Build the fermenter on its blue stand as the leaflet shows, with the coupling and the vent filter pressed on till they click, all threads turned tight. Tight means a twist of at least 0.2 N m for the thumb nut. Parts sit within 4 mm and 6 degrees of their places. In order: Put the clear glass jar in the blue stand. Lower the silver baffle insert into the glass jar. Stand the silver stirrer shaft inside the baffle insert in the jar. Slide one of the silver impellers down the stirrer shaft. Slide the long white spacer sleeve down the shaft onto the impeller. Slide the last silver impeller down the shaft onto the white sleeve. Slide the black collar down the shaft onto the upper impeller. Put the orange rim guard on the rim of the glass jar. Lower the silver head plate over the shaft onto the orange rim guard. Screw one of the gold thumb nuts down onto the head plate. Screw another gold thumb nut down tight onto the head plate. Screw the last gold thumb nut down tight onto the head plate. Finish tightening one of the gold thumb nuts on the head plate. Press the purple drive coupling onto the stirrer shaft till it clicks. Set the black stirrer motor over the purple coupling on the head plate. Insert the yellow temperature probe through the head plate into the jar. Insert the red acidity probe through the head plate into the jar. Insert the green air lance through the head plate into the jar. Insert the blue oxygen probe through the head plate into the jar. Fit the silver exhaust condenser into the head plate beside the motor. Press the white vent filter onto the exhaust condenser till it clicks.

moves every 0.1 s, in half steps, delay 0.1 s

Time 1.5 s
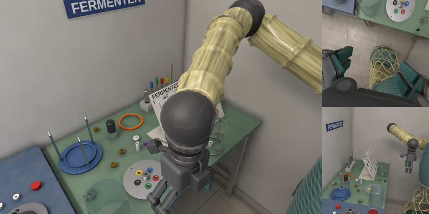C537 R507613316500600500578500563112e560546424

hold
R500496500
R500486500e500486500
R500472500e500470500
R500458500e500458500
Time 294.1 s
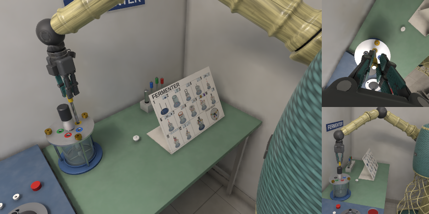C537 R405613430501600499586499449017e515506426

hold
hold
R499500498
hold
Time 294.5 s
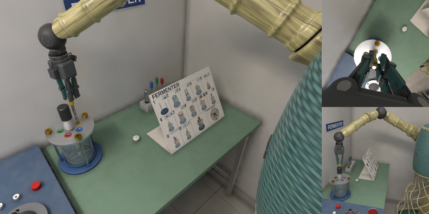C537 R405617430500600500586500449017e514507426

hold
hold
R502522499
R502550499e490526507
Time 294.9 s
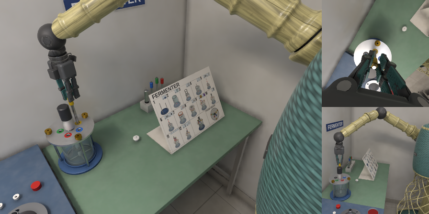C537 R405617430500600500586500449017e514508426

R500574500e485540510
R498582501e481546507
R500578500e481544503
R501566497e485538501
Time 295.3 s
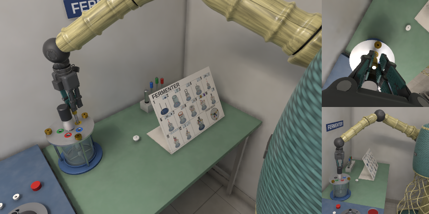C537 R405631430500600499586499449017e511515427

R501546497
R500530500
R500510500
hold
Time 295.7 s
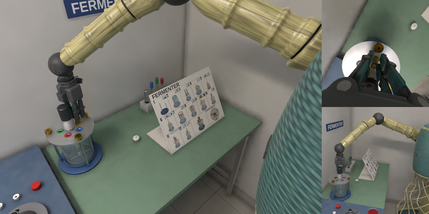C537 R405642430500600500586500449017e508522427

hold
R499504498500500500512
hold
hold
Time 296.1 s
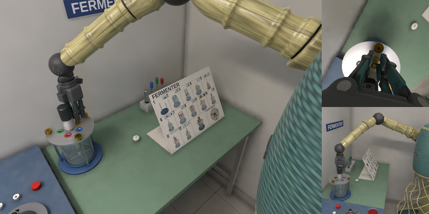C537 R405642430500600500586500449023e508522427

hold
R502486499
R503466501
R506446508
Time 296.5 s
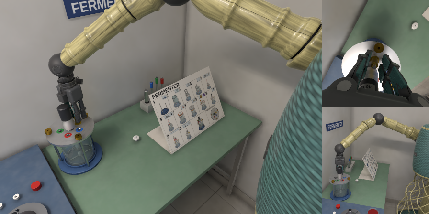C537 R405642429500600500586500449029e508521427

R514438515500502500500
R532450533e533462526
R548472556499504498500e544470543
R565496577499506498500e548478552
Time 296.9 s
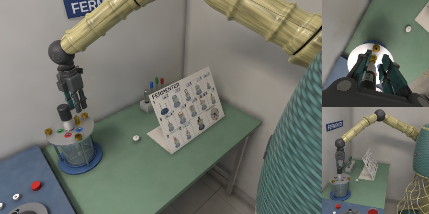C537 R409630433499600500585500448029e513513429

R578506593499506498500e556482559
R585510598500506500503e562482561
R585510598500506500500e564486560
R588512599499506498500e563490558
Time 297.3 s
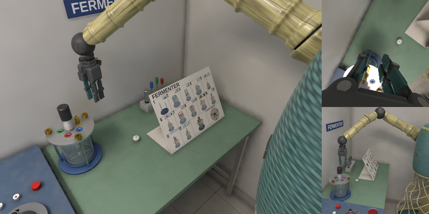C537 R424631452500600499583500444031e525508441

R586512600499506498500e564494555
R585512598502506499500e564496553
R585512598502508499500e564500551
R588510599e565502550
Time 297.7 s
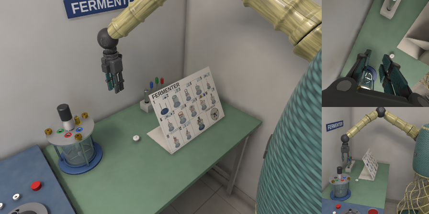C537 R443633473500600499580500441032e540507454

R585510598499506498500e566506547
R586512600499508498503e565510545
R586512600502508499500e564512544
R588510599502506499500e565512541
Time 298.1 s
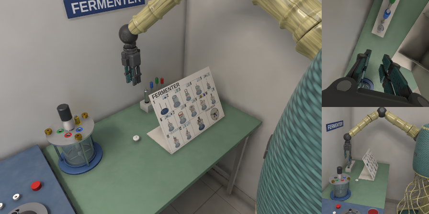C537 R459636492500600499578499437032e554508464

R587510597500506500500e564516537
R585510598500506500500e561520537
R583514595502506499500e556524535
R574522586501506497500e546528529
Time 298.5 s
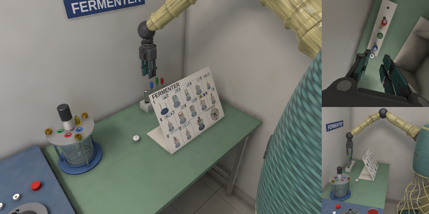C537 R480638517500600499574499433035e568512473

R557534565e530534523
R537536542502502499500e515528517
R520530521502502499500
R506514508
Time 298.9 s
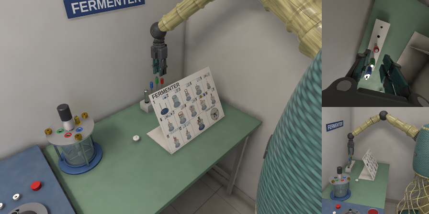C537 R493645532501600499572499431035e576518479

R503504501
R501500497
hold
hold
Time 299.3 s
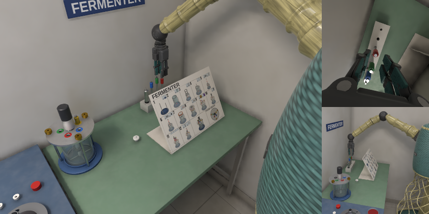C537 R494647533501600499572499430035e576520479

hold
hold
R498498496
hold
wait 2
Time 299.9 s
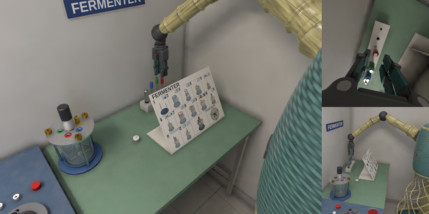C537 R494647533501600499572499430035e575520479

R496522497
R495542498500500500495
R495548498
R496534500
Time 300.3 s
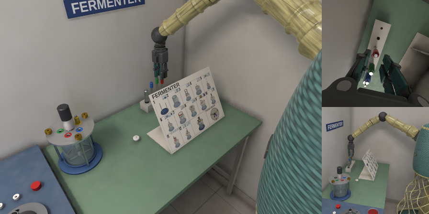C537 R493652532501600499572499430030e573522480

R499518498
hold
hold
R499498498500500500469
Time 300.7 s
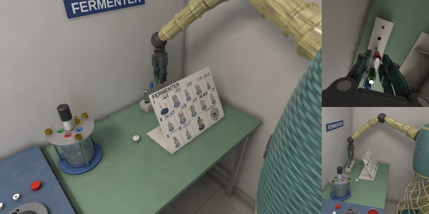C537 R493657533501600499572499430030e571525480

hold
hold
hold
hold
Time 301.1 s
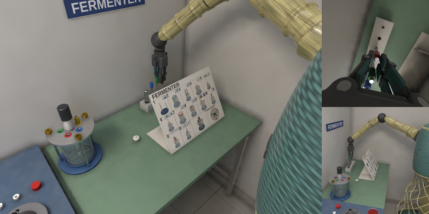C537 R493657533501600499572499430017e571525480

hold
R500476500e513490500
R500450500
R499422498
R498402496
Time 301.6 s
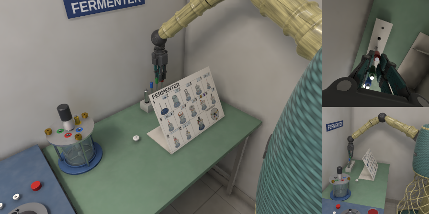C537 R493652533501600499572499430017e574523480

R496382493e530438485
R496372491e534436483
R496368491500498500500e531434478
R494370487e525438474
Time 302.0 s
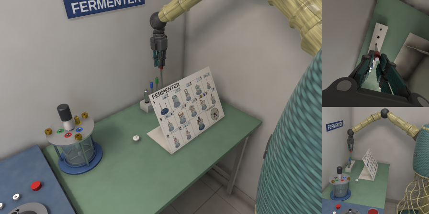C537 R492629532501600499572499430017e580510476

R485388479500496500500e514448475
R474410466499494498500e504456476
R458438443499490498500e487464475
R440458421500484500500e474468471
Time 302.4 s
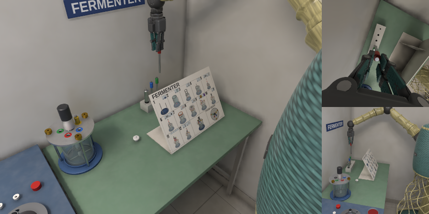C537 R489605527500600500574500433017e583498471

R426468403500480500500e464470469
R423470395500480500500e457474468
R421474392500480500500e454476467
R422474394500480500500e452480466
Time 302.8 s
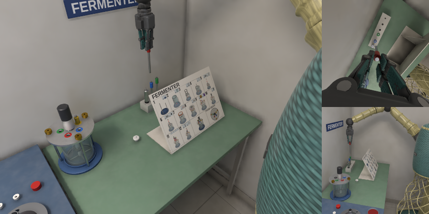C537 R475597508501600500582499443017e576491464

R422474394498480501500e450480463
R422474394498480501500e448486463
R422472394498480501500e447488462
R422472394500480500500e444488459
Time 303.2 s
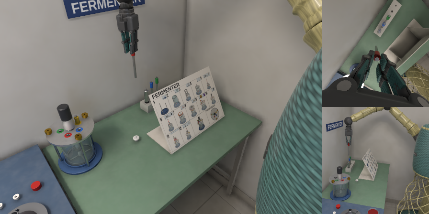C537 R459592485501600500590499456017e565487456

R422474394500480500500e443492457
R422474394498480501500e443494457
R422474394498480501500e442498455
R423472396500480500500e440500452
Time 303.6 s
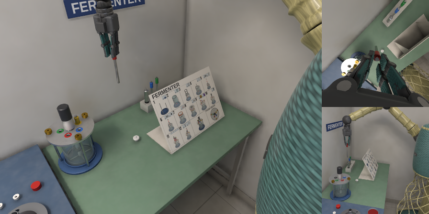C537 R442586463501600500595499470017e552485447

R422474394501478502500e439504450
R422474394499478503500e438506448
R422474394498480501500e437508446
R423474396500482500500e436512445
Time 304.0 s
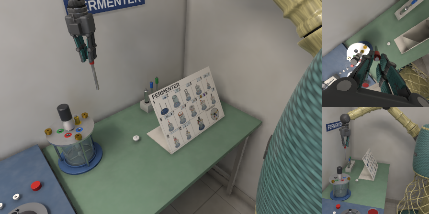C537 R425581440501600500599499486017e539486436

R425476395500480500500e436516440
R426478398501480502500e438520439
R436486413499484503500
R451506433498488501500
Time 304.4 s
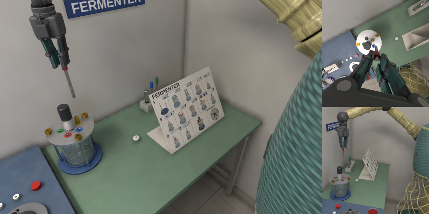C537 R408575417501600500600499500017e525489423

R467536456500490500500
R480566474
R489596488501498502500e477540507
R495612494499498503500e476546514
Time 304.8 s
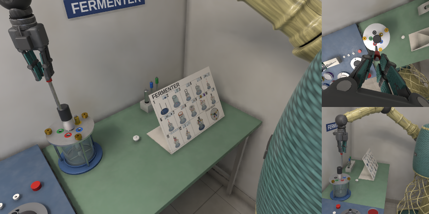C537 R400583406501600500600499507017e516495416

R498610496e477546512
R499588498e479538508
R499556498
R502530499
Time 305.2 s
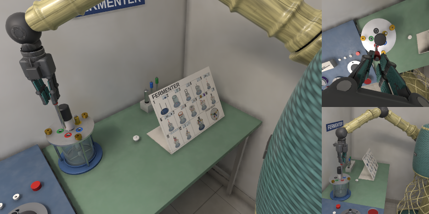C537 R399605406500600499600500508017e511505418

R502512499
hold
hold
hold
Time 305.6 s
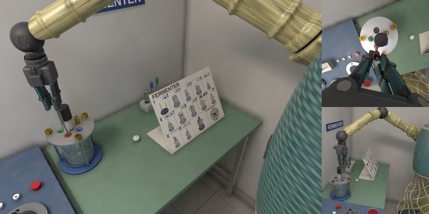C537 R399609405500600499600500508017e510506418

hold
hold
R501498502
hold
hold
R502500499
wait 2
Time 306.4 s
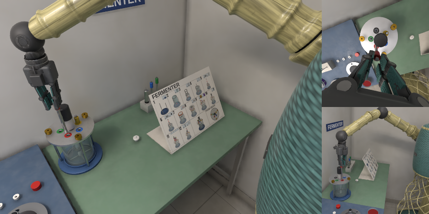C537 R400609406500600499600500508017e510506418

R501510497
R503522496
R503526496
R502520499
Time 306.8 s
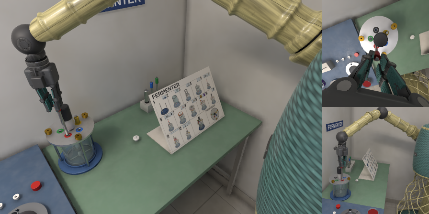C537 R400612405500600499600500508017e510507418

R500512500
hold
hold
hold
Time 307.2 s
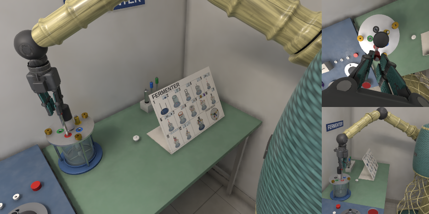C537 R400615405500600499600500508017e509508418

R502516499
R502538499e490524507
R500560500
R498570501
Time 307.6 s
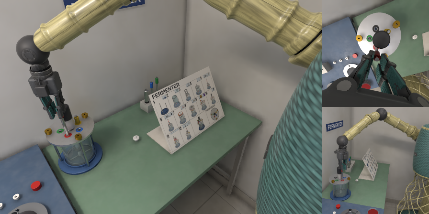C537 R400618405500600499600500508017e508510419

R499576498
R501572497
R501562497e485536501
R500548500e488532504
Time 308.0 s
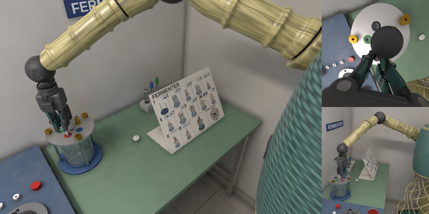C537 R400636405500600499600500508017e505519419

R502534499e491524504
R502520499
R502508499
hold
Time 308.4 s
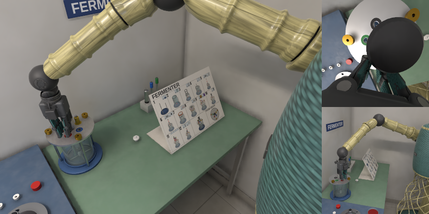C537 R400642405500600499600500508017e503524419

hold
R500500500
hold
hold
hold
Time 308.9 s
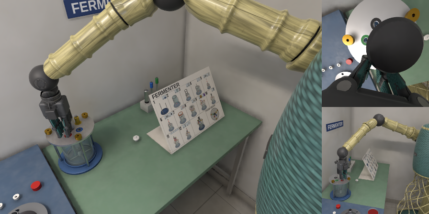C537 R400642405500600499600500508017e503524419

R500500500500500500512
hold
hold
hold
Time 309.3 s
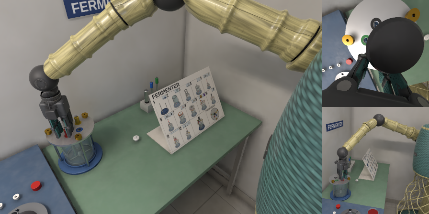C537 R400642405500600499600500508030e503524419

R499492498
R499474498
R502448499
R504418500e519454502
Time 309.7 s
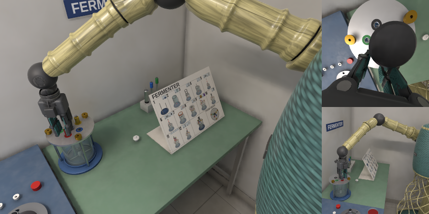C537 R400639405500600499600500508030e503522419

R504396503e524446504
R506392508e527444504
R513406516e531448509
R522436529e532460520
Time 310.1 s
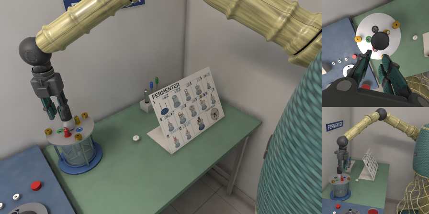C537 R401620406500600499600500508030e509510420

R535464547499502498500e536470531
R550490573499504498500e544476547
R564506591499504498500e552482559
R571516601500504500500e557486565
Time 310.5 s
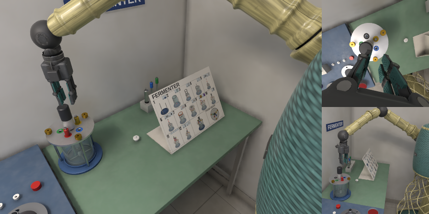C537 R410611419500600499600500506030e517503426

R574522602500504500500e557492565
R574526602502504499500e556496563
R573528600502504499503e555502560
R574530602499506498500e556506559
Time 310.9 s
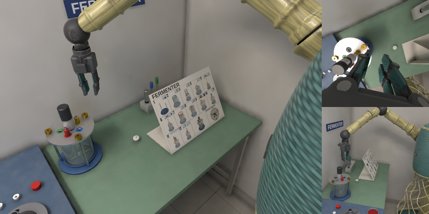C537 R426616441500600500600500503030e530501440

R573530600e555508555
R574530602502504499500e556510554
R574530602502504499500e556512553
R571528601500504500500e556514550
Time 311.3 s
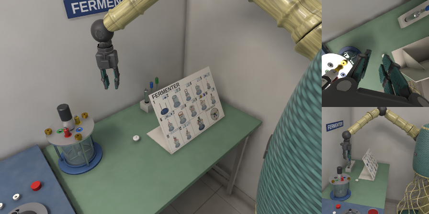C537 R441623463500600499600500500033e542502453

R573530600500504500500e556518548
R574532602502504499500e555522546
R574530602502506499500e554524545
R573528600e552524541
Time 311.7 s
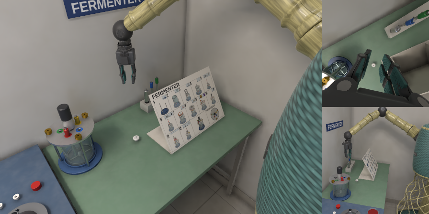C537 R457629485500600499600500497033e555506464

R574530602502504499503e554528540
R573528600502504499500e550530537
R573528600500506500500e549532536
R573530600e548534534
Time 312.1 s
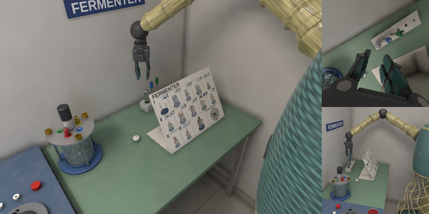C537 R473636507500600499600500494036e567512473

R566528592502504499500e539534529
R557522577502504499500e531528522
R541514555e524522517
R526508534
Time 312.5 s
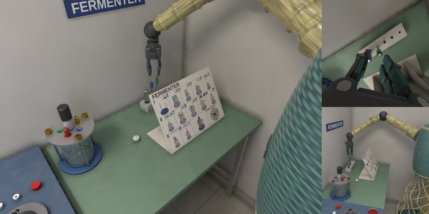C537 R486642526500600499600500491036e576519479

R513504516
hold
R500500500
hold
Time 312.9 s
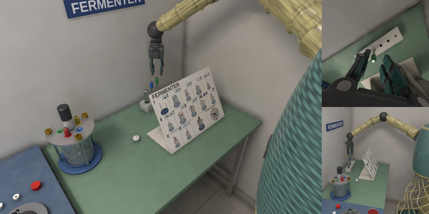C537 R489643529500600499600500491036e578522481

hold
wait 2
R498498496
hold
hold
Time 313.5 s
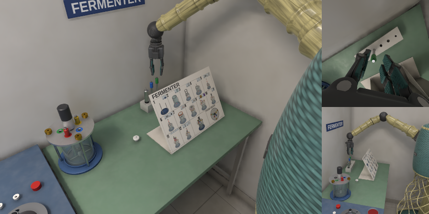C537 R488643529500600499600500491036e578521481

hold
R497520499
R493540499500502500495
R493546499
R497536499
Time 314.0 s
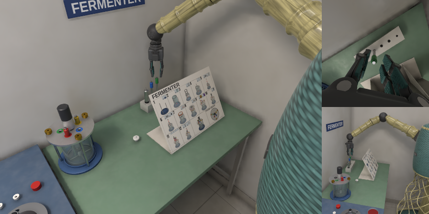C537 R488647529500600499600499490035e576524481

R501516497
R501504497
R499498498
R499498498500500500469
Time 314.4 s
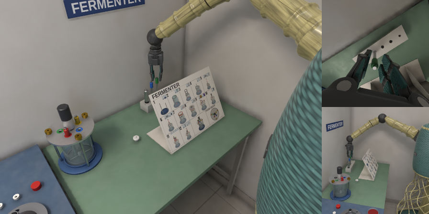C537 R488652529500600499599500490030e574526481

hold
hold
hold
hold
